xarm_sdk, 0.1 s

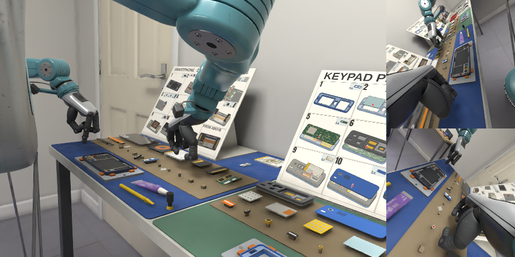R 456 -104 39, 9 2 -100, 8 100 2, 22, tips 17 21 107, 16 73 108, 6 43 74. L 320 195 42, 0 0 -100, -59 80 0, 0, tips 21 -45 80, 17 -48 125, 6 -44 74. Base. Camera 24 -680 252, 61 77 -19, 78 -62 4
right.set_servo_cartesian([456.2, -103.8, 39.0, 178.6, 5.2, 175.1])
right.set_gripper_position(191)
right.move_thumb(17.1, 21.5, 106.6)
right.move_index(16.5, 72.9, 107.8)
right.move_middle(6.3, 43.3, 74.0)
left.set_servo_cartesian([320.5, 195.1, 41.6, 179.9, 0.2, -143.5])
left.set_gripper_position(0)
left.move_thumb(20.9, -44.6, 80.0)
left.move_index(17.1, -48.0, 124.6)
left.move_middle(5.8, -43.5, 74.5)
base.move(0.0, 0.0, 0.0)

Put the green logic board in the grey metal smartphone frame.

right.set_servo_cartesian([487.1, -150.6, 39.1, 179.3, 8.5, 174.2])
right.set_gripper_position(194)
right.move_thumb(17.2, 21.4, 106.6)
right.move_index(16.6, 72.7, 107.0)
right.move_middle(6.3, 43.3, 74.1)
left.set_servo_cartesian([320.1, 194.9, 41.2, 179.9, 0.2, -143.6])
left.move_thumb(20.9, -44.5, 79.9)
left.move_index(16.9, -48.3, 124.5)
left.move_middle(5.8, -43.5, 74.4)
base.move(-0.1, -0.1, 0.0)
